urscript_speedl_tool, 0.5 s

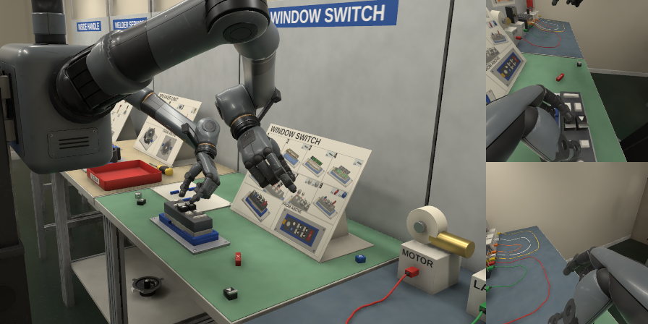R 95 276 878, 62 77 -12, -19 -1 -98, 45, tips 17 4 124, 27 88 125, 6 44 75, -13 40 66. L -144 426 1210, -55 74 -38, -72 -19 67, 20, tips 17 -21 124, 26 -72 125, 6 -43 75, -13 -40 67. Base. Camera 521, 0 26 97, 100 -2 0

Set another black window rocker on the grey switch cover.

speedl(in_tool([0.000, 0.000, 0.000, 0.00, 0.00, 0.00]), a=5) # right
rq_move(135) # right
set_thumb([0.000, 0.000, 0.000]) # right
set_index([0.000, 0.000, 0.000]) # right
set_middle([0.000, 0.000, 0.000]) # right
set_ring([0.000, 0.000, 0.000]) # right
speedl(in_tool([0.030, 0.087, -0.051, 0.10, 0.03, -0.11]), a=5) # left
rq_move(202) # left
set_thumb([0.000, 0.000, 0.000]) # left
set_index([0.001, 0.005, 0.000]) # left
set_middle([0.000, 0.000, 0.000]) # left
set_ring([0.000, 0.000, 0.000]) # left
set_base([0.000, 0.000, 0.000])
